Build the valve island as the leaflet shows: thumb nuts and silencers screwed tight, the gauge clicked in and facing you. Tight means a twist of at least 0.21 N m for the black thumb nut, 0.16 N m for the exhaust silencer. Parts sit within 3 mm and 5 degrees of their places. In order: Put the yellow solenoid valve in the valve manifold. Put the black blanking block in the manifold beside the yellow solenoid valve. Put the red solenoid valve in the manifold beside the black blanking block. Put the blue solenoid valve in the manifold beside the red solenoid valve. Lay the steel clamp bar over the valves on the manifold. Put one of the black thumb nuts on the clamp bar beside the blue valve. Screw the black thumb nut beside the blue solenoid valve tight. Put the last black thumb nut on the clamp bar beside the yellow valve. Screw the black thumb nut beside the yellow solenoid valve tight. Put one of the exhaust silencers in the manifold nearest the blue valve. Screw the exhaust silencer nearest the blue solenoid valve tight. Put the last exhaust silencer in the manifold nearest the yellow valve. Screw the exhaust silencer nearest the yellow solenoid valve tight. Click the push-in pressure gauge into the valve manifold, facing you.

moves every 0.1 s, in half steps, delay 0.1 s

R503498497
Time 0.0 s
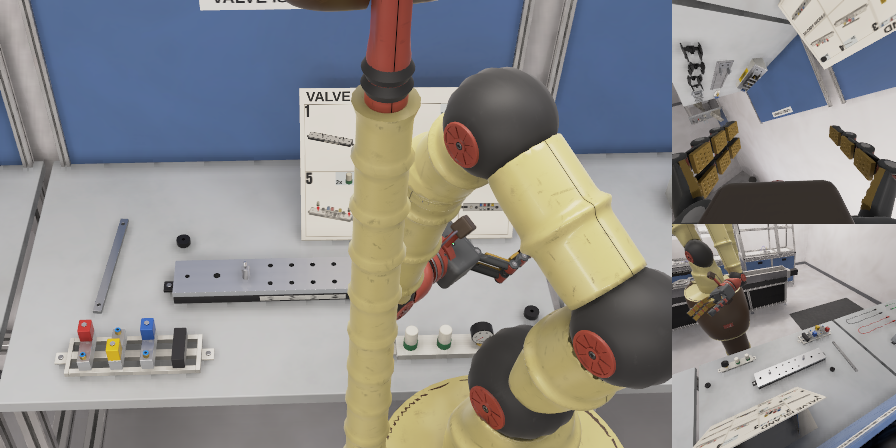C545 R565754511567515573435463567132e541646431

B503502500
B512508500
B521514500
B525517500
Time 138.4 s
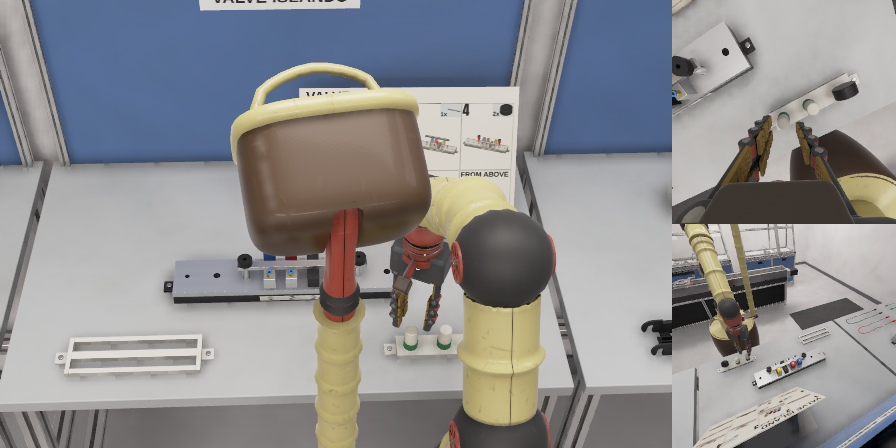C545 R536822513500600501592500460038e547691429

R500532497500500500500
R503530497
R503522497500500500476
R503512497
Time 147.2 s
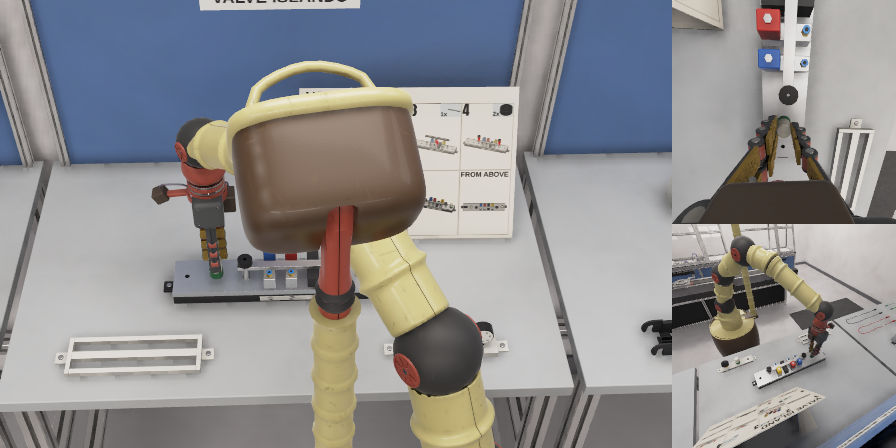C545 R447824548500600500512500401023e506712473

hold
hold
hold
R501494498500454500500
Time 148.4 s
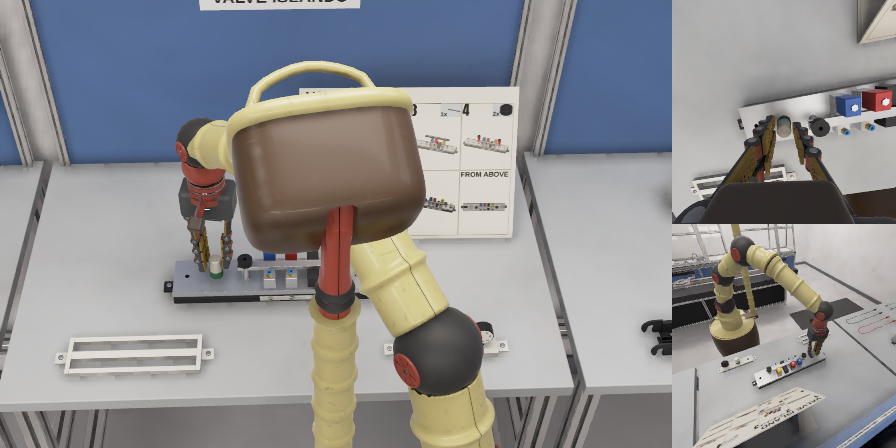C545 R447824548500600500599500511028e506712473

R501496498500382500500
R503496497502382501500
R503496497502384501500
R504496498500384500500
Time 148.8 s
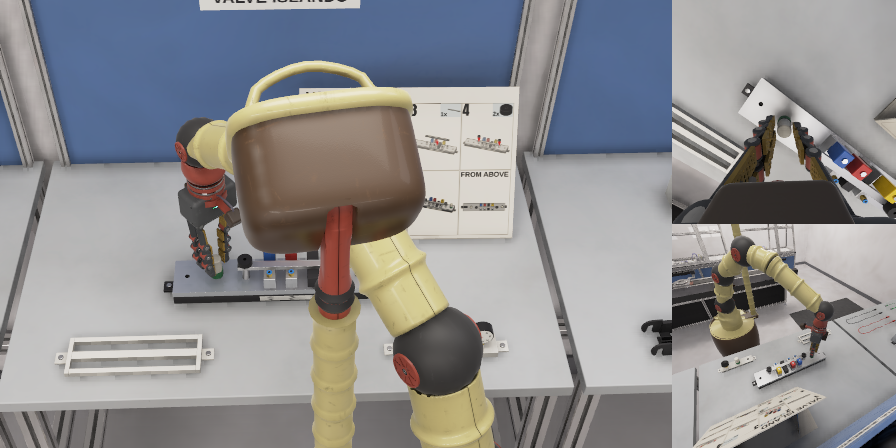C545 R447824548500600500559500581028e507711472

R503496500500384500500
R501498498500384500500
R501496498502382501500
R503496497502382501500
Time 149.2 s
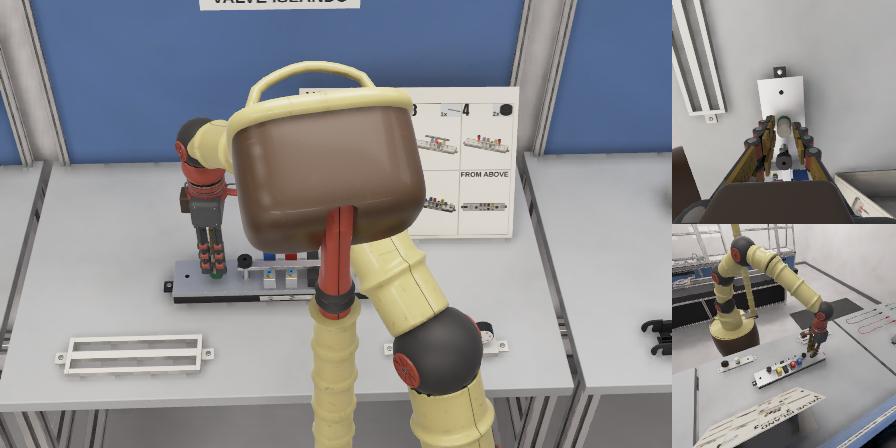C545 R447824548500600500480500598028e506712473

R503496497502384501500
R501496498500384500500
R501496498500384500500
R503496500502382501500
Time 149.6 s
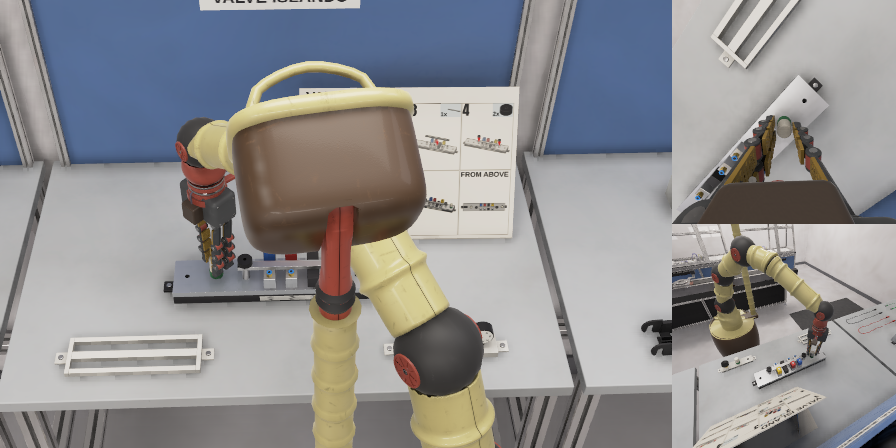C545 R447824548500600500414500551028e506712473

R504496498502382501500
R503496497502384501500
R501496498500392500486
R501498498500428500500
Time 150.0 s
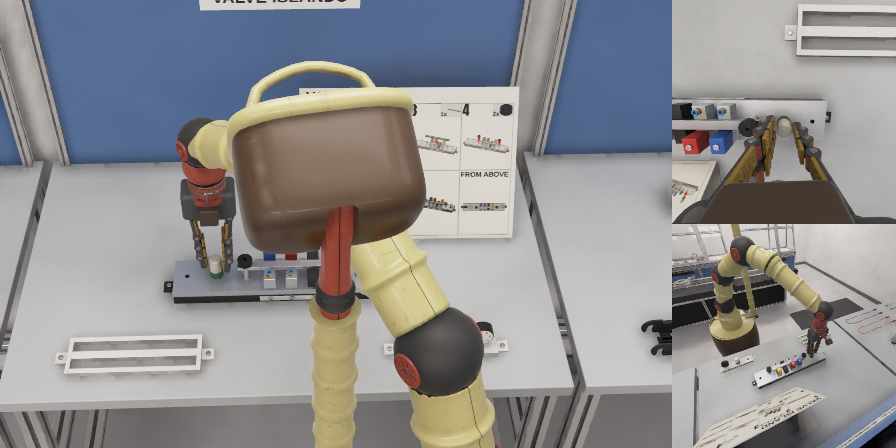C545 R447824548500600500404500472028e506712473

R501496498500468500500
hold
hold
hold
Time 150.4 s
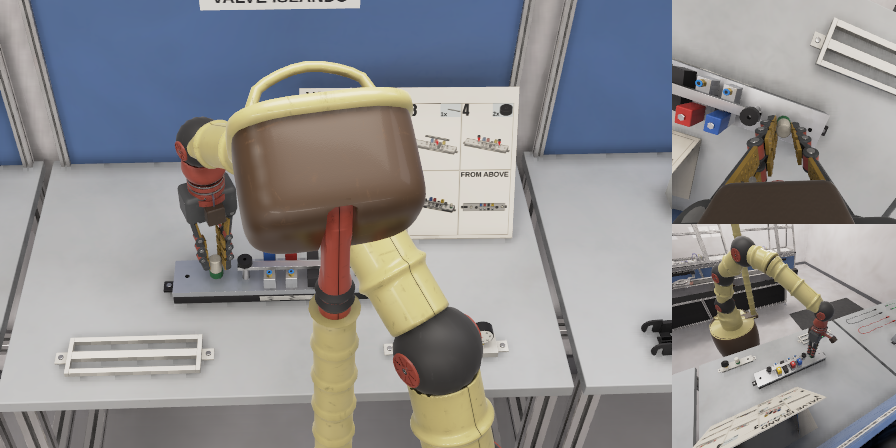C545 R447824548500600500409500459022e506712473

hold
hold
hold
R503496497500546500500
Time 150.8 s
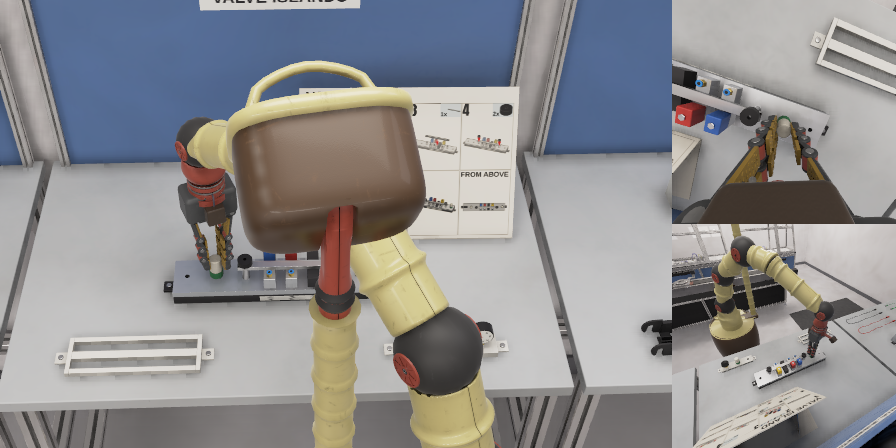C545 R447824548500600500409500459021e506712473

R503498497500592500500
R503498497500616500500
R503498497500618500500
R503498497500618500500
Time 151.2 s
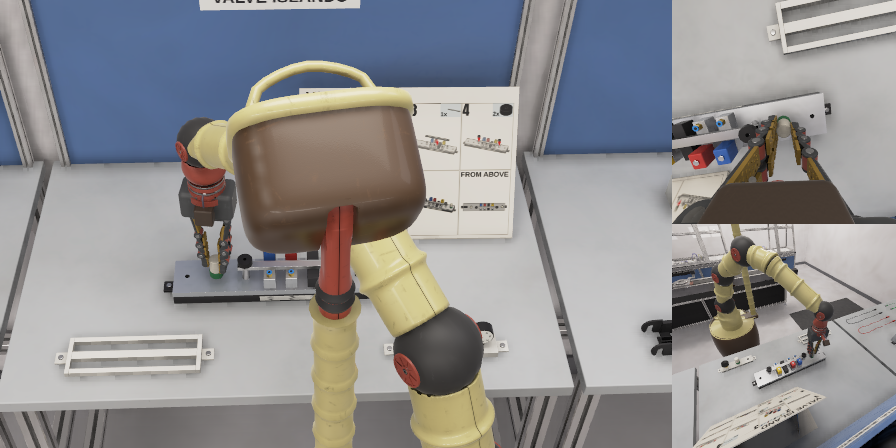C545 R447824549500600500405500530021e507712473

R503498497500616500500
R503498497500616500500
R503498497500618500500
R503498497500618500500
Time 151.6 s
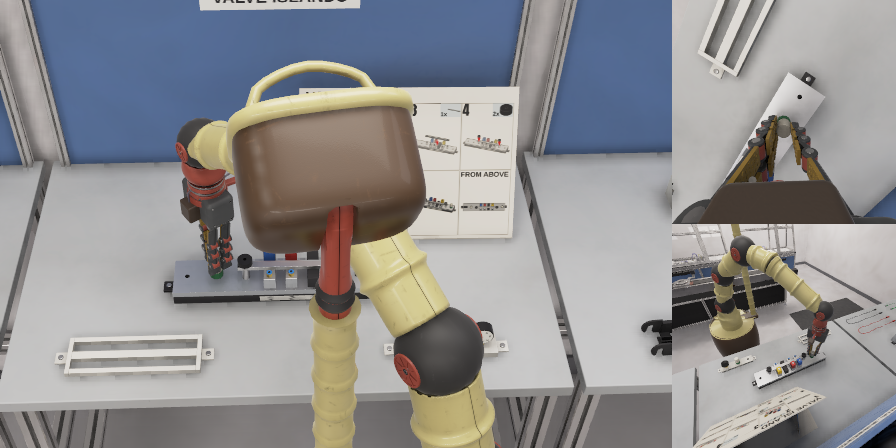C545 R447824549500600501458499591021e507711472

R503498497498618499500
R503498497497618500500
R503498497499618502500
R503498497500618500500
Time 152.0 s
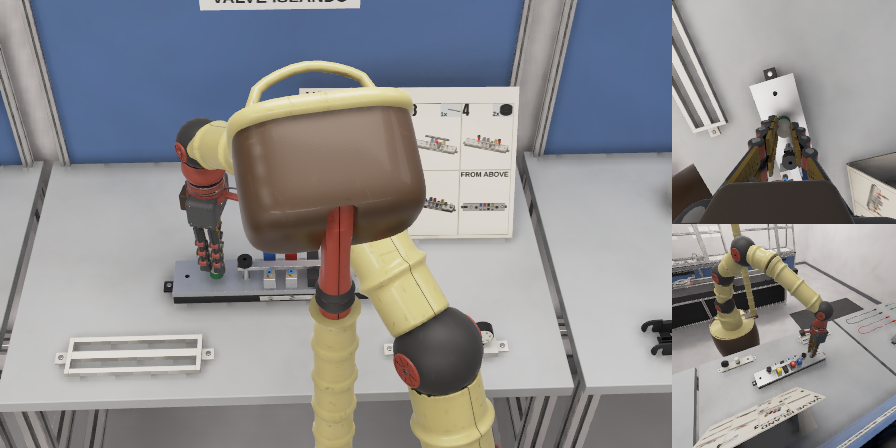C545 R447824549500600500540499592021e506712472

R503498497499616502500
R503498497499616502500
R501498498499618502500
R501498498499618502500
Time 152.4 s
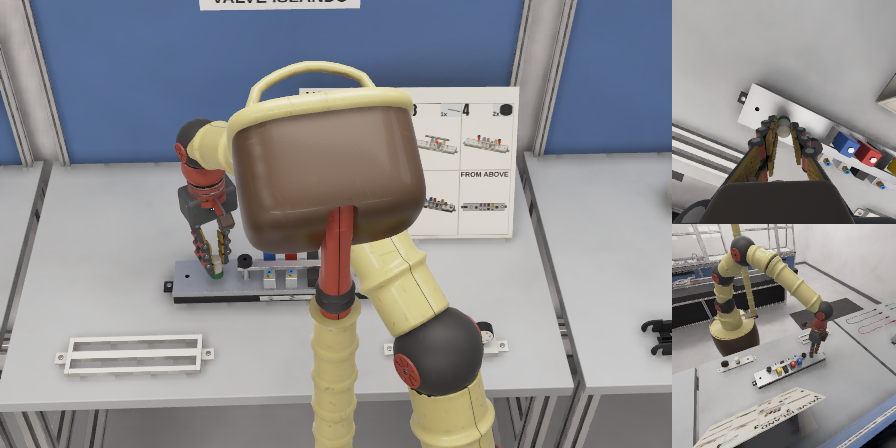C545 R447824548500600500595500532021e506712473

R501498498499618502500
R501498498499618502500
R501498498500618500500
R501498498500618500500
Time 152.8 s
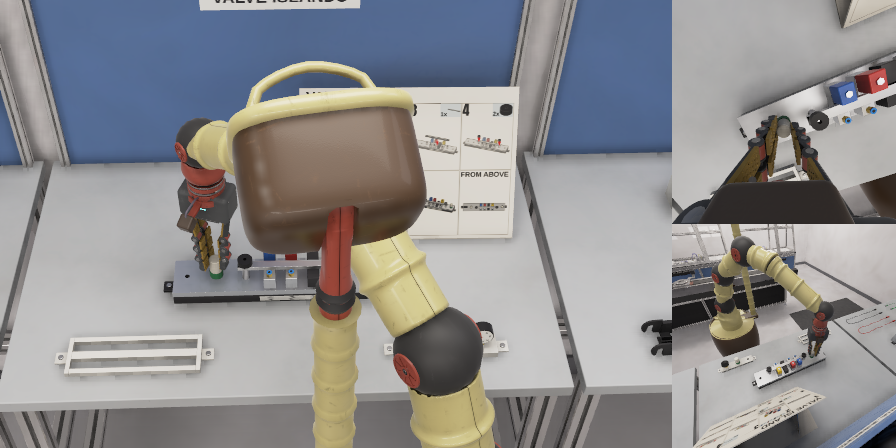C545 R447825548501600500587499451021e506712473

R501498498499618502500
R501498498500618500500
R501498498500610500514
R501498498500570500507
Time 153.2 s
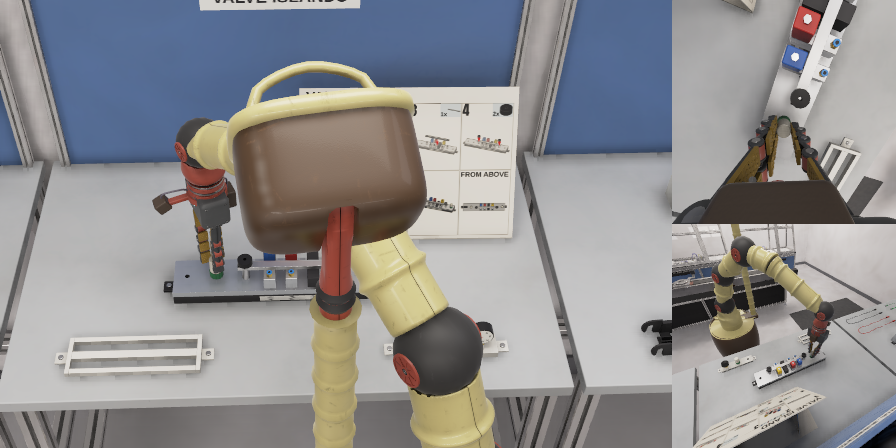C545 R447825548500600500523500403021e506712473

R501496498502528501500
hold
hold
R504496498
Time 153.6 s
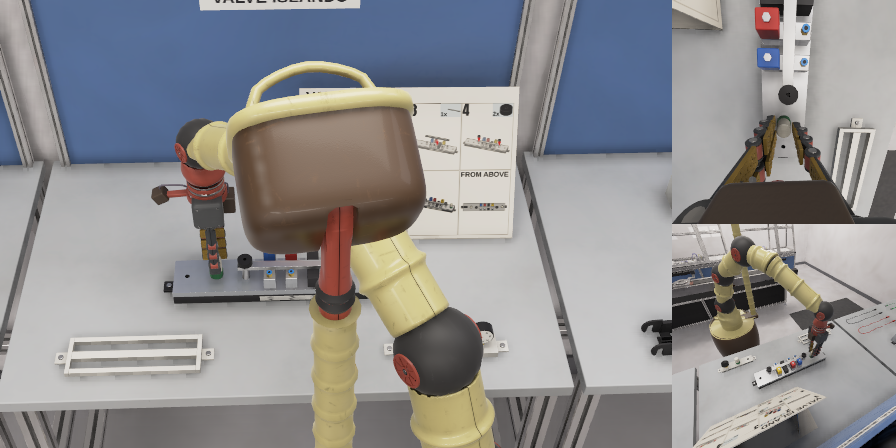C545 R447825548500600500511500401028e506712473

hold
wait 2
R501496498
hold
R501496498500492500500
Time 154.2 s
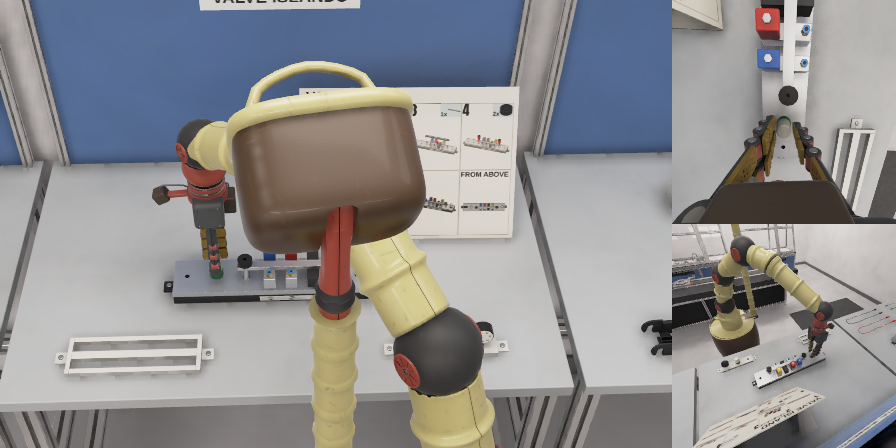C545 R447825548500600500511500401028e506712473

R501496498500454500500
R501496498500412500500
R503496497500388500500
R503496497500384500500
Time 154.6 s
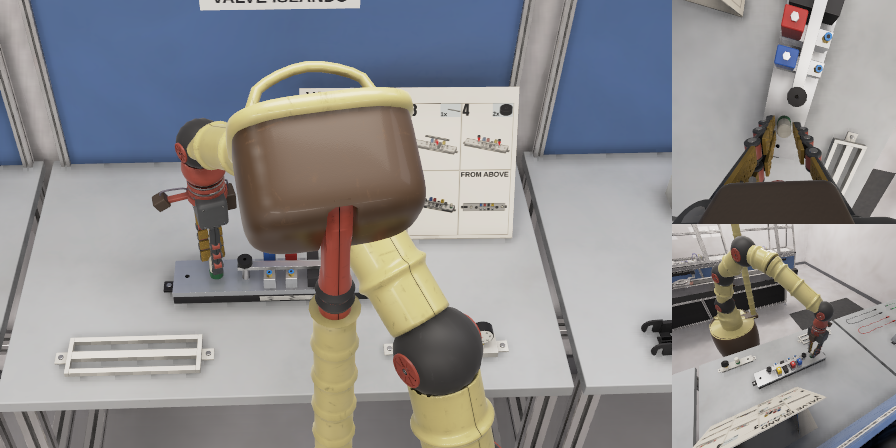C545 R447825548500600500550500413028e506712473

R504496498500382500500
R503496500500382500500
R501496498500384500500
R501496498500384500500
